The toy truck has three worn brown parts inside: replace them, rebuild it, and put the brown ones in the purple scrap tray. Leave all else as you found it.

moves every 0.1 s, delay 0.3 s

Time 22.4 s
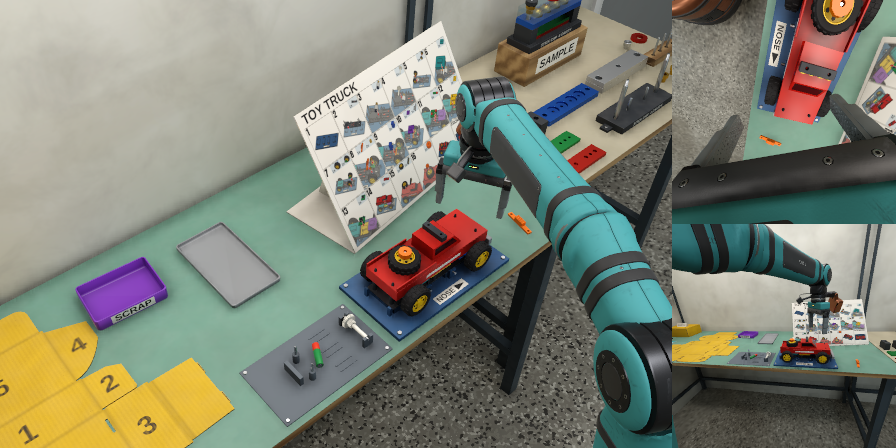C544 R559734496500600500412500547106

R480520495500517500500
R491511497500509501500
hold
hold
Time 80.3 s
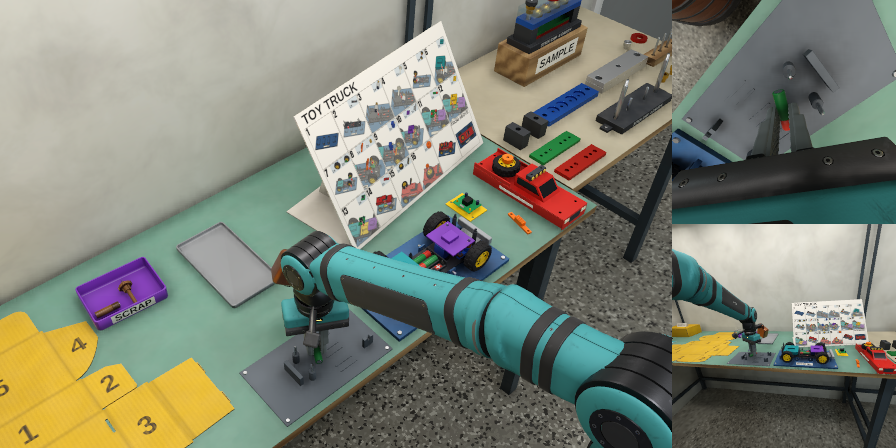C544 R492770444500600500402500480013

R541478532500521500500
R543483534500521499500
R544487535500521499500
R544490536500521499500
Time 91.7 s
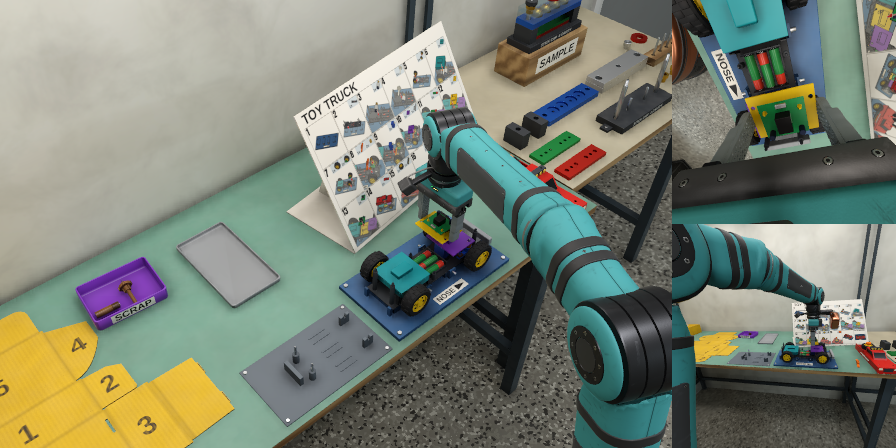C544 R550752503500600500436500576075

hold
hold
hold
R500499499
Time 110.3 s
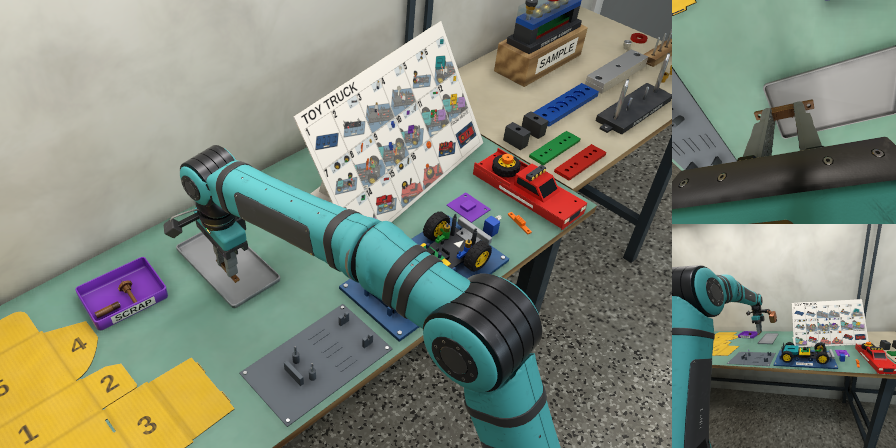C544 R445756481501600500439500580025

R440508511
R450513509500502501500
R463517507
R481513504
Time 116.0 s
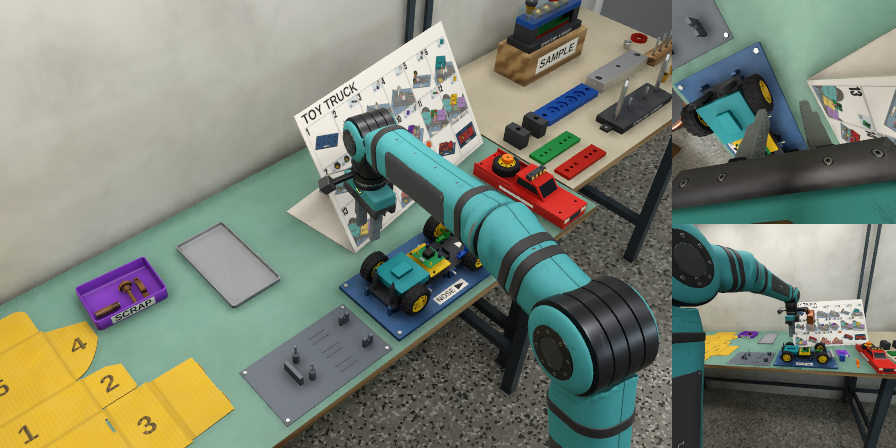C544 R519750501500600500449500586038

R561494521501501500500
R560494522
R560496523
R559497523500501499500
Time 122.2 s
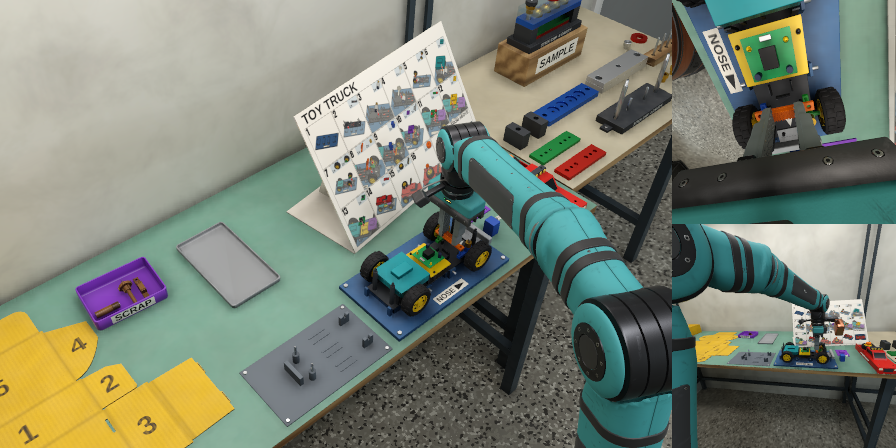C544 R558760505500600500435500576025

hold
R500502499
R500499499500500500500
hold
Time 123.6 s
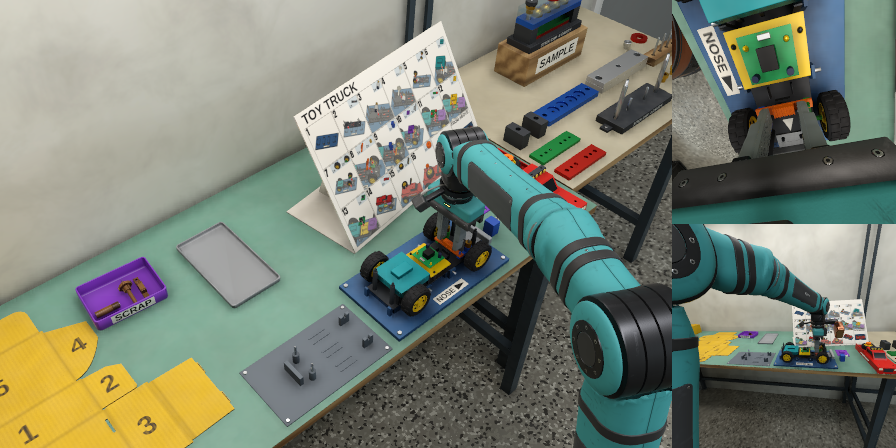C544 R559762505500600499434500576032

R537498530
R541513533
R541524532
R538528530501501499500
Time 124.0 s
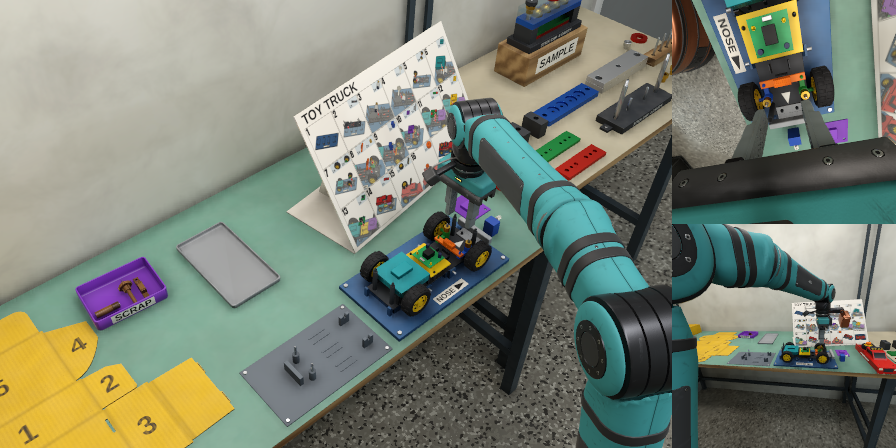C544 R564748510499600499434500576042

R530530523
R521527516
R510518507
hold
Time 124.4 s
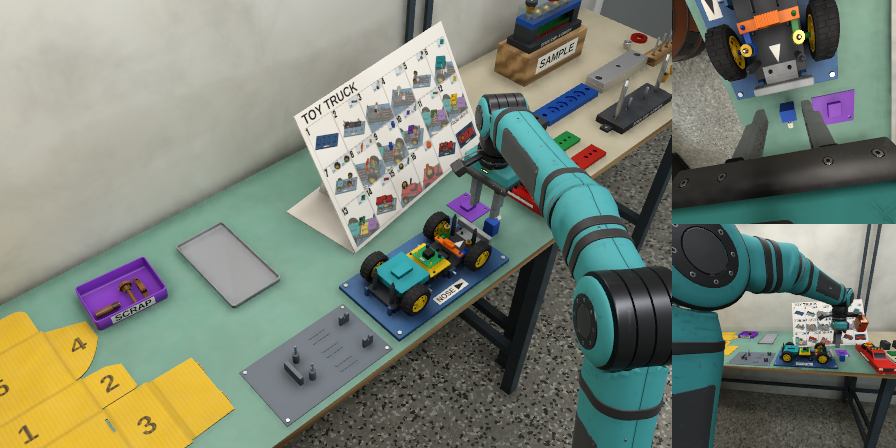C544 R579756522499600499435500576042

hold
hold
R500499499
hold
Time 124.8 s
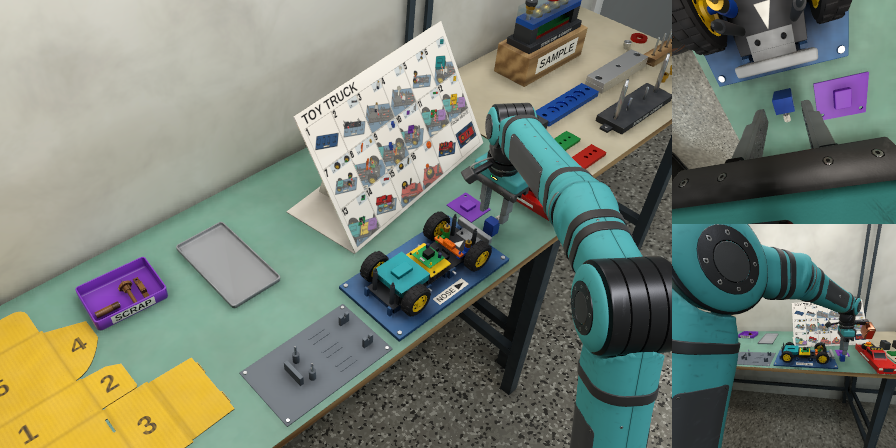C544 R585764526500600500435500576042

hold
R500507499
R500515499
R500519499
R499515499
R499508499
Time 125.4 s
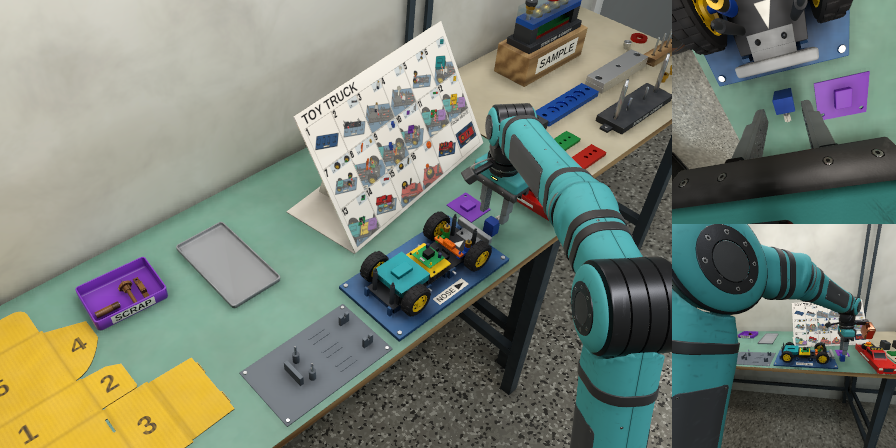C544 R585764526500600500435500576042

hold
hold
R500498498500500500472
hold
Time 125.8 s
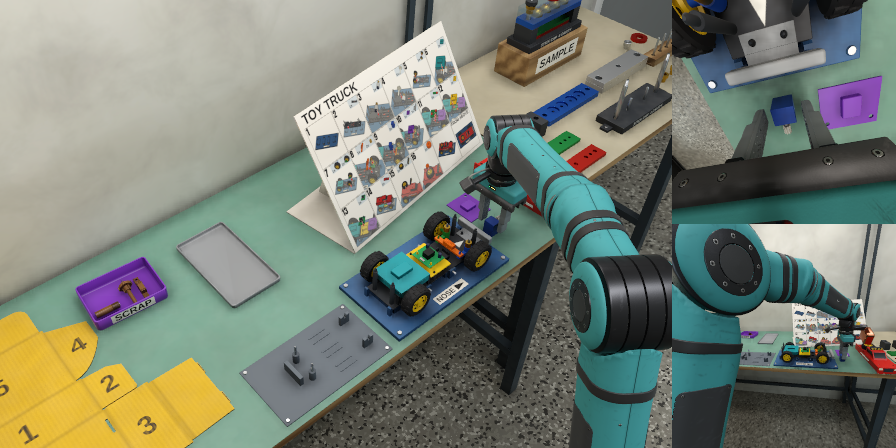C544 R585771526500600500435500576042

hold
R500499499
R500497499
R500488499
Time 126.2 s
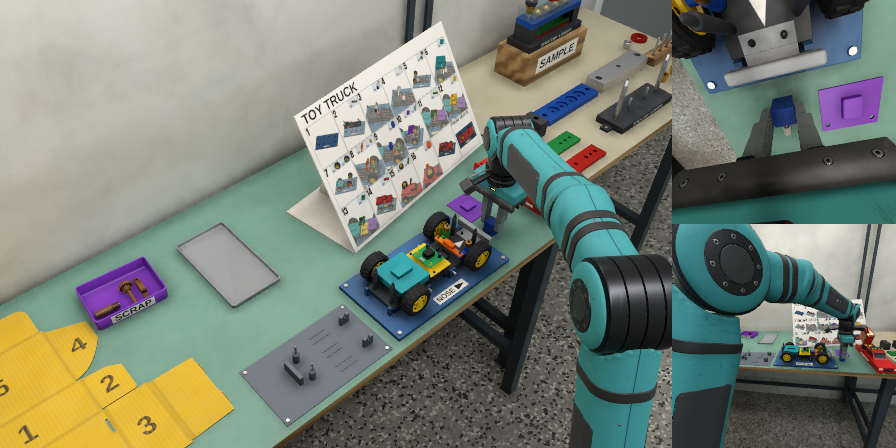C544 R585771526500600500435500576025

R499476499
R496459496
R491447492
R482443484
R472447477
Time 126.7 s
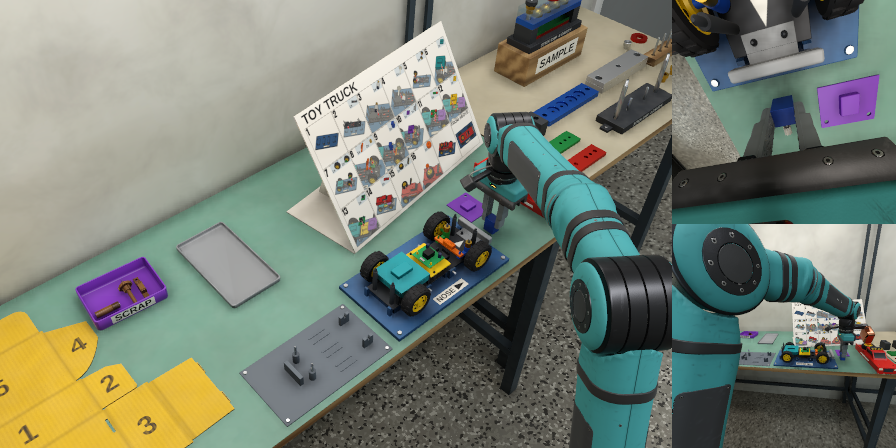C544 R585767526500600500435500576025

R462462468
R455476463
R451492459
R452502460
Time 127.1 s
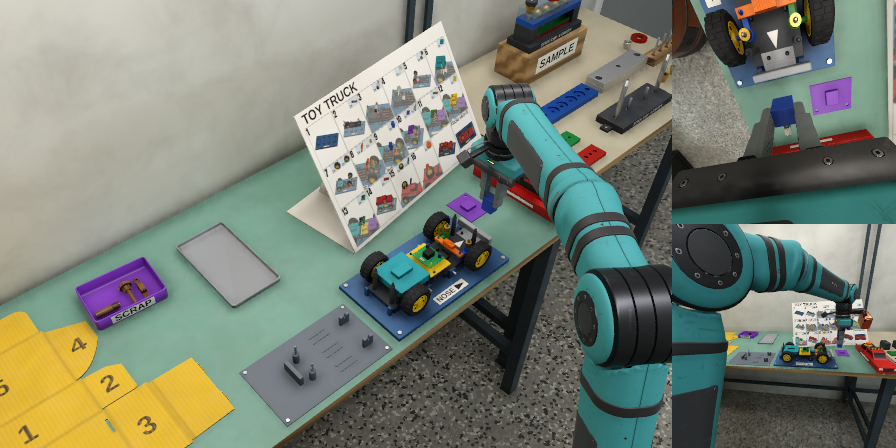C544 R579748522500600500435500576025

R461516467
R473526477
R486531488500500501500
R495528495
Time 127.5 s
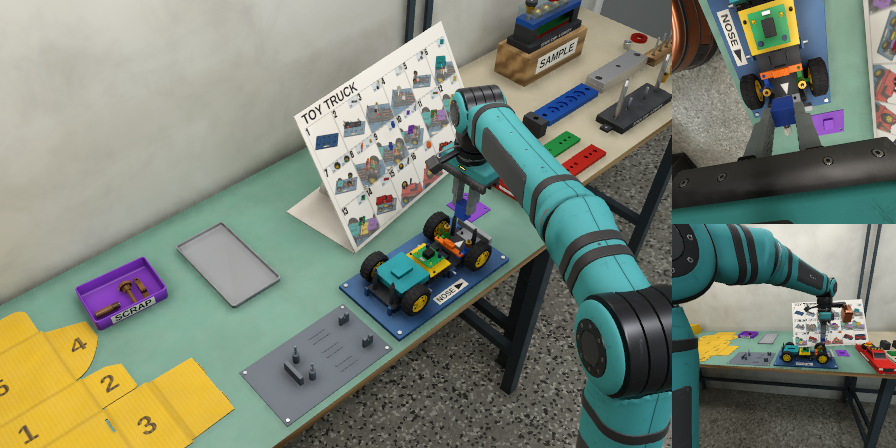C544 R562743508501600500435500576025

R500518498
hold
hold
hold
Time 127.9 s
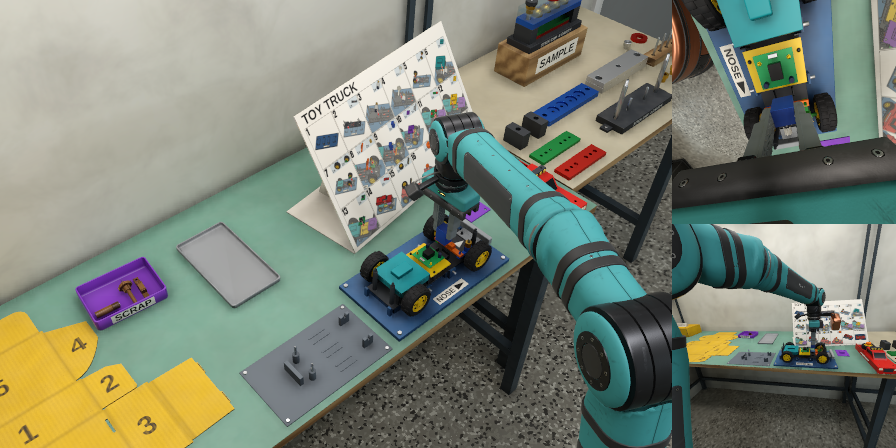C544 R555755502500600500435500576025

hold
R500506499
R500513499
R500518499
R500517499
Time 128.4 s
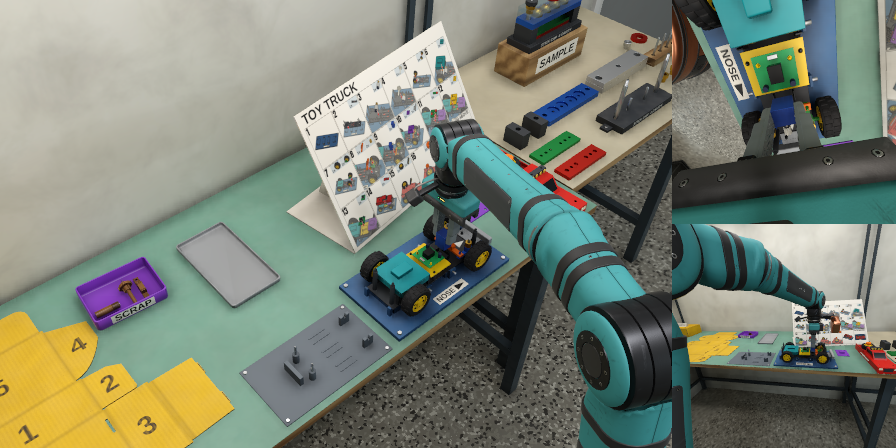C544 R555756502500600500435500576025

R500515499
R500513499
R500509499
hold
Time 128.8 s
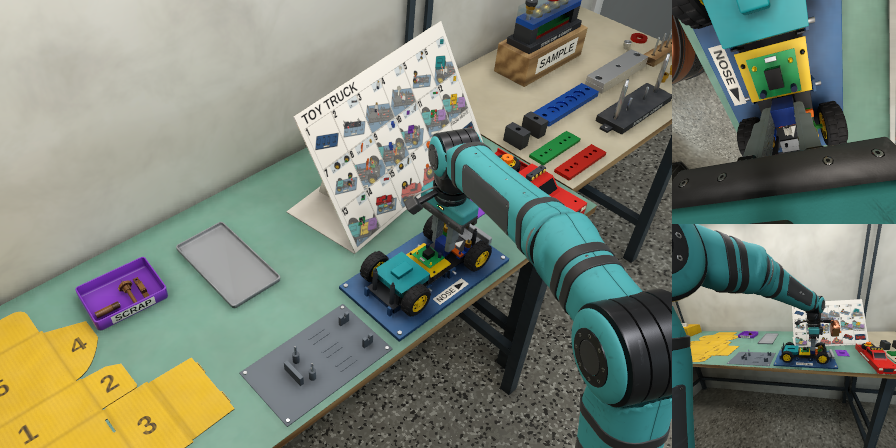C544 R555762502500600500435500576025

hold
R500503499
R500501499500499500513
R500500499
hold
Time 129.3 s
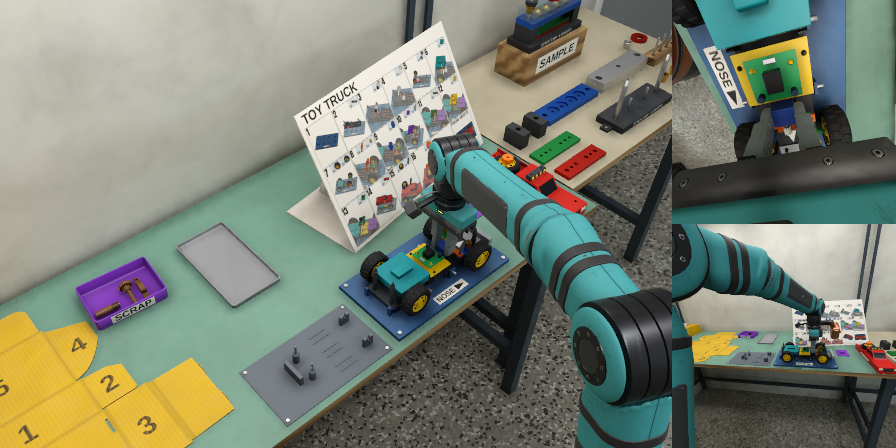C544 R555764502500600500435500576025

hold
R500496499
R500484499
R500471500
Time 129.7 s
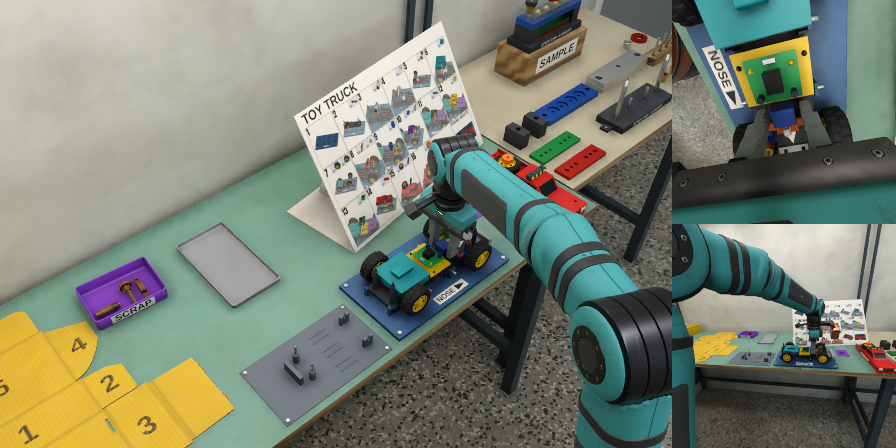C544 R555764502500600500434500575038

R503464505
R507468514500500500504
R514478530
R520488545
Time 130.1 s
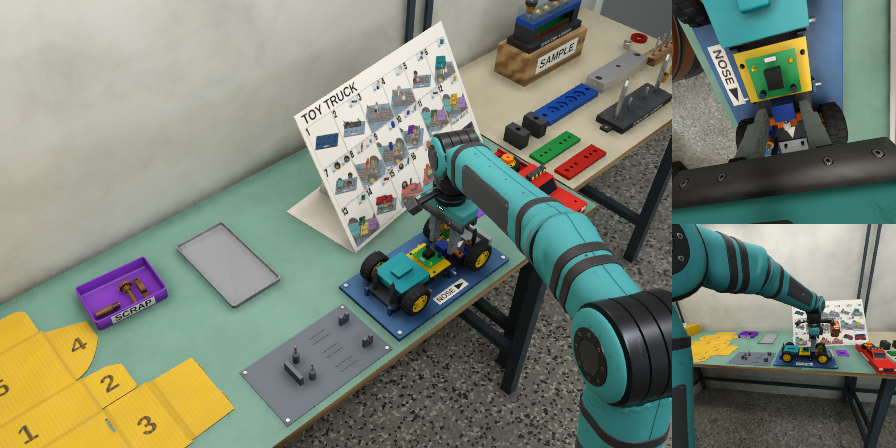C544 R555760502500600500434500575038

R525497554
R527501556
R526506555
R525512553
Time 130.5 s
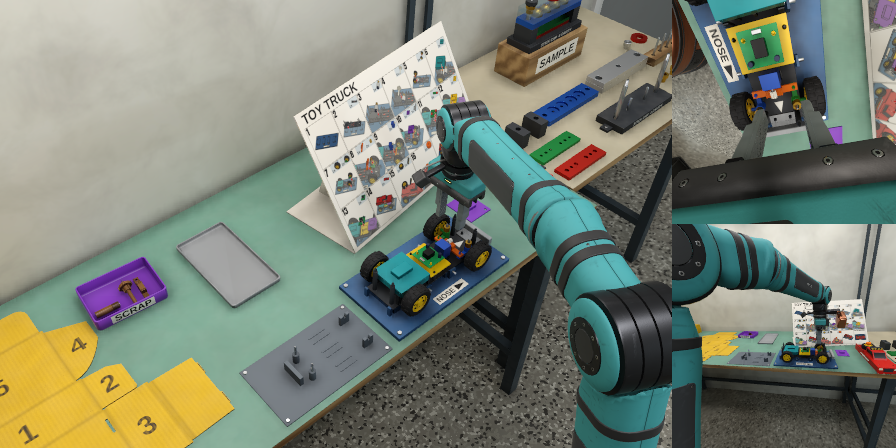C544 R559751512500600500434500575042

R523523549501501499500
R520532542
R514537529
R507536515
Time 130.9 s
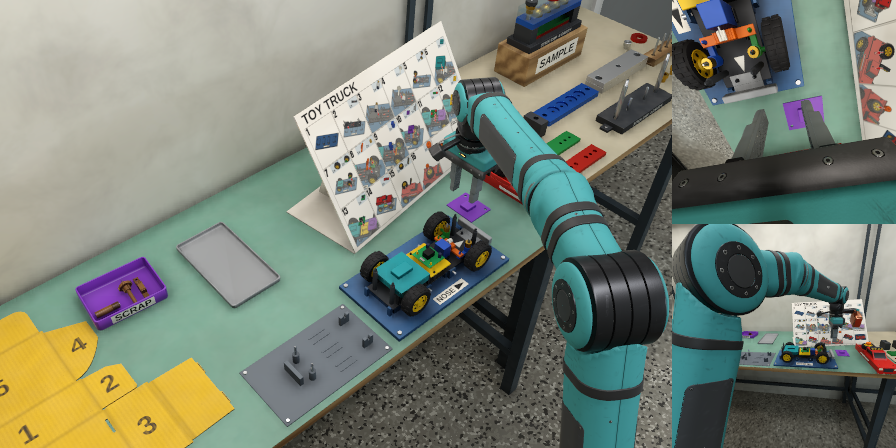C544 R570754535500600499434500575042

R502523505
R500510500
hold
hold
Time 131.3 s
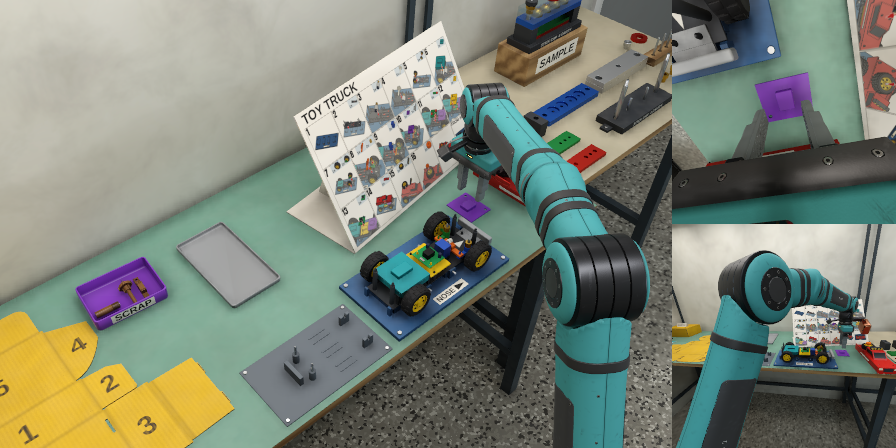C544 R575768546500600500435500576042

hold
R500506499
R500512499
R500515499
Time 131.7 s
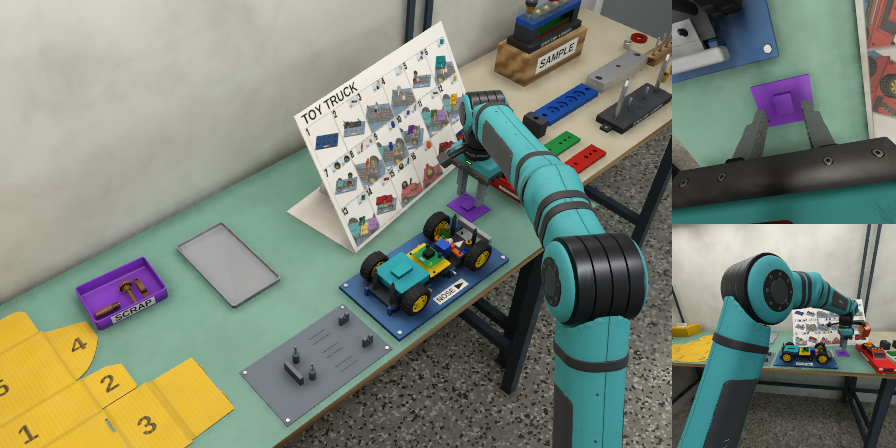C544 R575769546500600500435500576042

R499512499
R499507499
hold
R500499499
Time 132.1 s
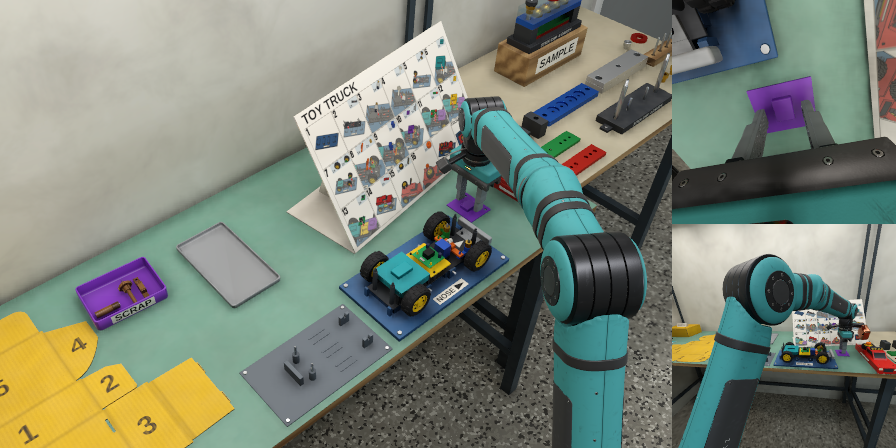C544 R575774546500600500435500576042

R500498499500500500470
hold
hold
hold
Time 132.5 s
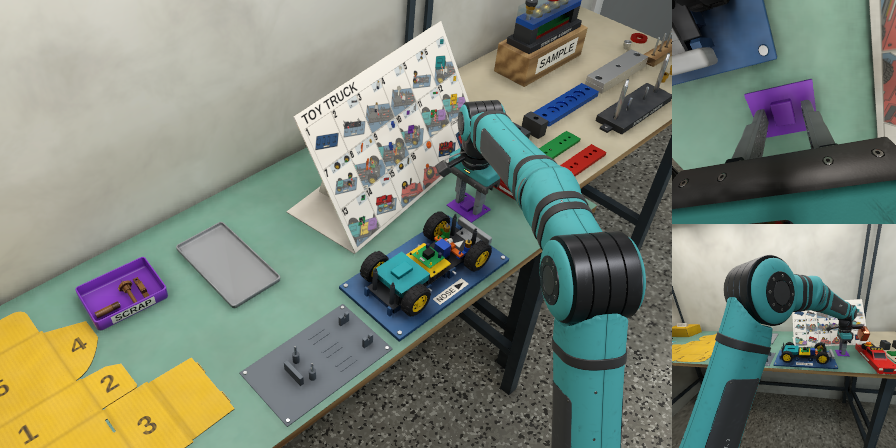C544 R575775546500600500435500576030

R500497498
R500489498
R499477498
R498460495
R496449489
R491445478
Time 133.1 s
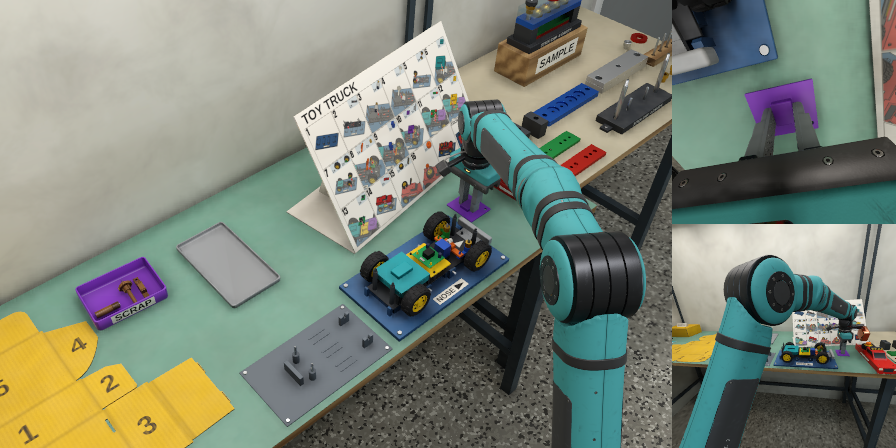C544 R575774546500600500435500576023

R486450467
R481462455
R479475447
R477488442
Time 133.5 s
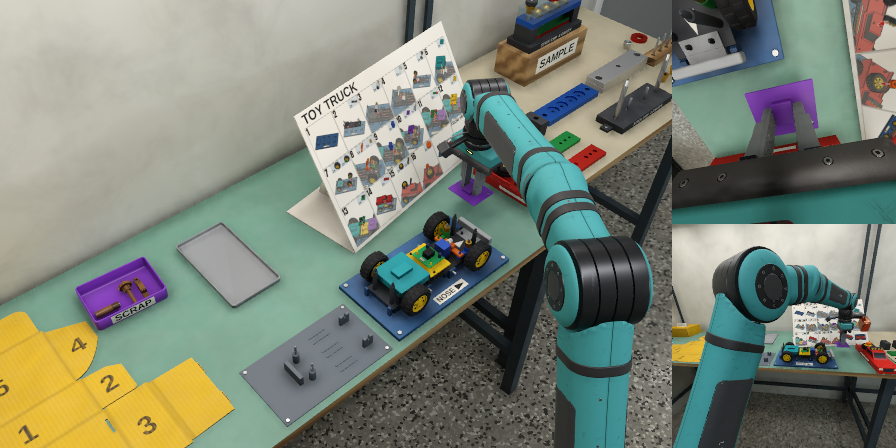C544 R573756541500600500435500576023

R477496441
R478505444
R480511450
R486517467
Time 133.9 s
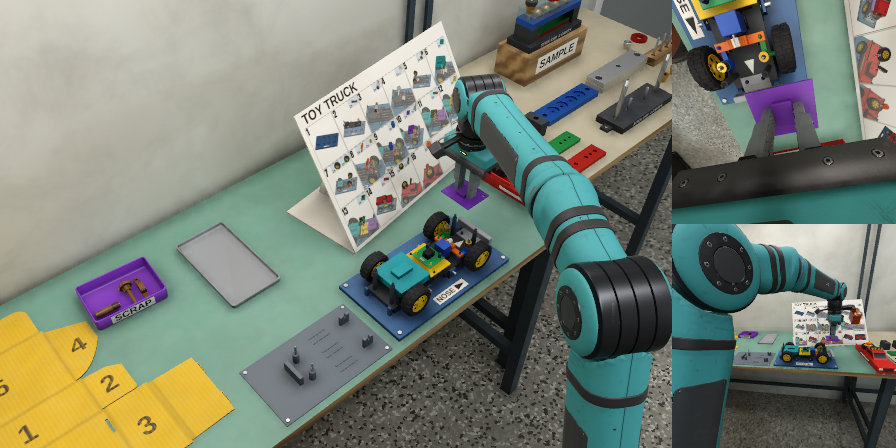C544 R565748522500600500435500576023

R493519483
R499514495
hold
R500499499
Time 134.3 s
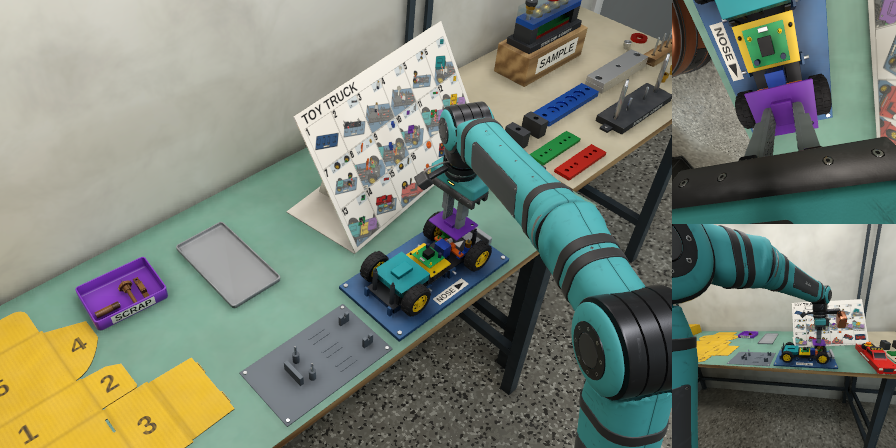C544 R559752506501600500435500576023

hold
hold
R500504499
R500509499
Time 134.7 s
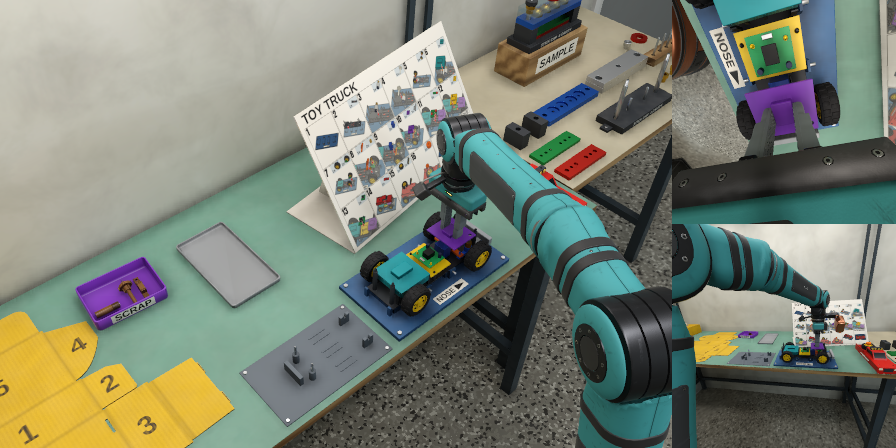C544 R559755505500600500435500576023

R500513499
R500513499
R500513498
R500513499
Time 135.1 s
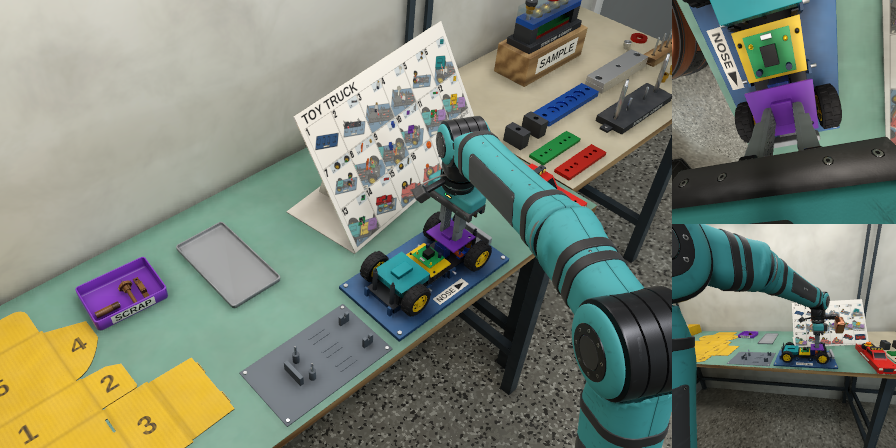C544 R559758506500600500435500576023

R500513499
R500512499
R500505499
R500498499
R500496499
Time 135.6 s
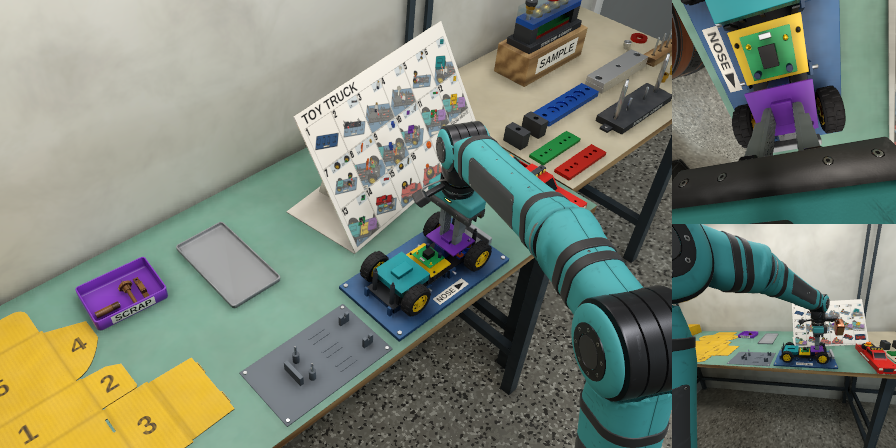C544 R559760506500600500435500576023

hold
hold
R500496499501500500513
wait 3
R500497499
